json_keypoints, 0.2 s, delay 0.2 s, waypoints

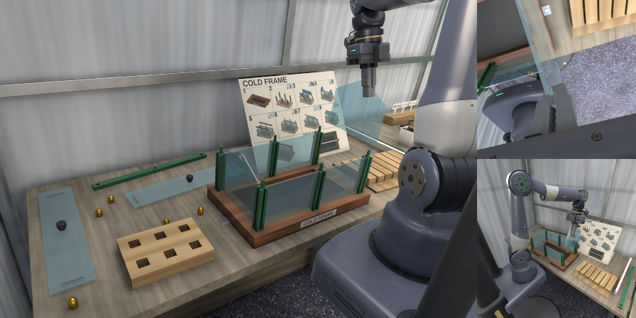R 360 -165 294, -29 0 -96, -1 -100 0, 3. Base. Camera -154 569 504, 74 -49 -46, -53 -85 6
{"arm": {"points": [395.6, -165.0, 408.4, 360.4, -153.5, 293.7, 360.2, -176.9, 293.8]}, "base": [0.0, 0.0, 0.000]}

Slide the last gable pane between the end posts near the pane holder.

{"arm": {"points": [397.4, -136.3, 410.4, 362.2, -125.7, 295.8, 362.0, -145.7, 295.7]}, "base": [0.0, 0.1, 0.000]}
